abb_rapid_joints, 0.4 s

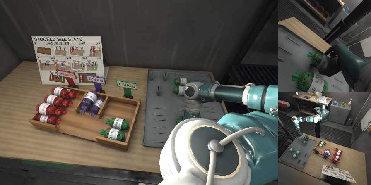R joints 93 129 -127 114 99 -87 -138, 59 -428 871, -1 -1 -100, -51 86 0, 32, tips 15 14 124, 15 79 125, 6 43 67, -10 40 59, -21 40 54. Torso joints 756. Base. Head -55 48. Camera 94 -71 1476, 38 -54 -75, -82 -57 0
MoveAbsJ [93.2,128.6,-126.8,113.9,99.2,-86.7,-137.9], vmax, fine, tool0;
g_MoveTo 31.7;
Set_thumb [15.0,14.5,124.1];
Set_index [15.3,78.9,125.5];
Set_middle [6.3,43.4,66.6];
Set_ring [-9.7,40.0,59.2];
Set_little [-21.2,39.8,53.7];
Set_torso [755.9];
Set_base [0.0,0.0,0.0];
Set_head [-55.0,48.0];

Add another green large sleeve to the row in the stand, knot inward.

MoveAbsJ [91.8,132.4,-114.6,116.6,106.7,-91.9,-128.2], vmax, fine, tool0;
g_MoveTo 16.9;
Set_thumb [15.9,32.5,121.1];
Set_index [17.0,60.8,122.4];
Set_middle [6.3,44.5,62.9];
Set_ring [-10.6,41.8,56.4];
Set_little [-21.1,40.8,52.1];
Set_torso [754.5];
Set_head [-54.9,48.0];
